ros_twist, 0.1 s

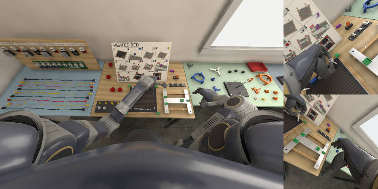R 323 -342 151, 0 0 -100, 100 0 0, 96, tips 15 -12 123, 21 106 124, 4 106 125, -13 107 122, -28 104 102. L 486 -93 54, -3 -12 -99, -96 28 -1, 5, tips 17 -32 106, 18 -61 108, 7 -44 64, -10 -42 58, -22 -41 52. Base. Head 0 63. Camera 96 -1 685, 45 0 -89, 0 -100 0

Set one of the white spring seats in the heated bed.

right_twist: {linear: {x: 0.000, y: 0.000, z: 0.000}, angular: {x: 0.00, y: 0.00, z: 0.00}}
right_gripper: {position: 0.096}
right_thumb: {thumb_x: 0.000, thumb_y: 0.000, thumb_z: 0.000}
right_index: {index_x: 0.000, index_y: 0.000, index_z: 0.000}
right_middle: {middle_x: 0.000, middle_y: 0.000, middle_z: 0.000}
right_ring: {ring_x: 0.000, ring_y: 0.000, ring_z: 0.000}
right_little: {little_x: 0.000, little_y: 0.000, little_z: 0.000}
left_twist: {linear: {x: -0.001, y: -0.004, z: -0.109}, angular: {x: 0.00, y: 0.00, z: 0.00}}
left_gripper: {position: 0.001}
left_thumb: {thumb_x: 0.000, thumb_y: 0.000, thumb_z: 0.000}
left_index: {index_x: 0.000, index_y: 0.000, index_z: 0.000}
left_middle: {middle_x: 0.000, middle_y: 0.000, middle_z: 0.000}
left_ring: {ring_x: 0.000, ring_y: 0.000, ring_z: 0.000}
left_little: {little_x: 0.000, little_y: 0.000, little_z: 0.000}
cmd_vel: {linear: {x: 0.000, y: 0.000}, angular: {z: 0.00}}
head: {pan: 0.00, tilt: 0.00}
